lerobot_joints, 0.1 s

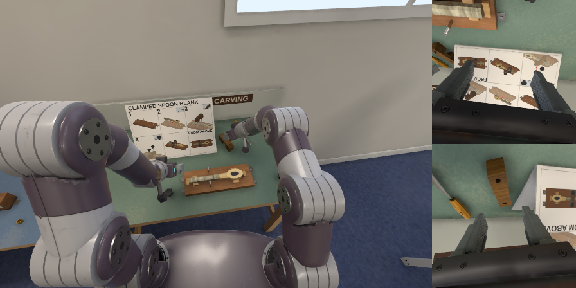R joints -6 36 30 75 75 14 -93, 627 -77 114, 53 29 -80, -48 88 0, 58. L joints 0 2 20 145 -1 -25 0, 390 189 183, 62 0 -79, 0 100 0, 94. Torso joints 717. Base. Head 0 50. Camera 19 0 769, 64 0 -77, 0 -100 0
{"right_j1.pos": -6.1, "right_j2.pos": 35.9, "right_j3.pos": 30.0, "right_j4.pos": 75.2, "right_j5.pos": 74.9, "right_j6.pos": 13.9, "right_j7.pos": -93.0, "right_grip.pos": 62, "left_j1.pos": 0.2, "left_j2.pos": 1.6, "left_j3.pos": 19.7, "left_j4.pos": 145.4, "left_j5.pos": -0.6, "left_j6.pos": -25.0, "left_j7.pos": 0.3, "left_grip.pos": 100, "t1.pos": 716.9, "forward.pos": 0.0, "left.pos": 0.0, "turn_left.pos": 0.0, "pan.pos": 0.0, "tilt.pos": 50.0}

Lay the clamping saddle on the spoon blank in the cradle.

{"right_j1.pos": -6.1, "right_j2.pos": 36.5, "right_j3.pos": 29.8, "right_j4.pos": 74.8, "right_j5.pos": 74.9, "right_j6.pos": 13.9, "right_j7.pos": -93.0, "right_grip.pos": 62, "left_j1.pos": 0.2, "left_j2.pos": 1.6, "left_j3.pos": 19.6, "left_j4.pos": 145.4, "left_j5.pos": -0.4, "left_j6.pos": -24.8, "left_j7.pos": 0.4, "left_grip.pos": 100, "t1.pos": 716.8, "forward.pos": 0.0, "left.pos": 0.0, "turn_left.pos": 0.0, "pan.pos": -0.2, "tilt.pos": 49.9}
